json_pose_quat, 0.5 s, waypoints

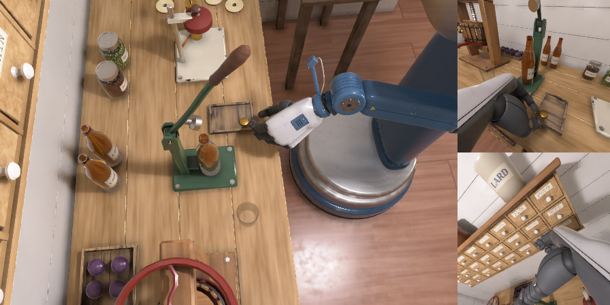R 666 -110 778, 22 92 -33, 95 -28 -14, 136, tips 21 -15 175, 30 148 177, 6 149 178, -18 150 173, -40 147 146. L 526 139 60, 46 -46 -76, -71 -70 0, 6, tips 22 -46 176, 22 -86 178, 9 -62 106, -14 -57 94, -30 -55 84. Camera 618 624 1046, 1 -36 -93, -100 8 -4
{"right": {"position": [0.666, -0.110, 0.778], "rotation": [0.393, -0.676, -0.455, -0.425], "gripper": 0.136, "thumb": [0.021, -0.015, 0.175], "index": [0.030, 0.148, 0.177], "middle": [0.006, 0.149, 0.178], "ring": [-0.018, 0.150, 0.173], "little": [-0.040, 0.147, 0.146]}, "left": {"position": [0.526, 0.139, 0.060], "rotation": [0.130, 0.867, -0.361, 0.318], "gripper": 0.006, "thumb": [0.022, -0.046, 0.176], "index": [0.022, -0.086, 0.178], "middle": [0.009, -0.062, 0.106], "ring": [-0.014, -0.057, 0.094], "little": [-0.030, -0.055, 0.084]}}

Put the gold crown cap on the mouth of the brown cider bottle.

{"right": {"position": [0.666, -0.109, 0.778], "rotation": [0.392, -0.676, -0.456, -0.425]}, "left": {"position": [0.563, 0.126, 0.032], "rotation": [0.130, 0.869, -0.360, 0.313], "index": [0.021, -0.086, 0.178], "little": [-0.029, -0.055, 0.084]}}
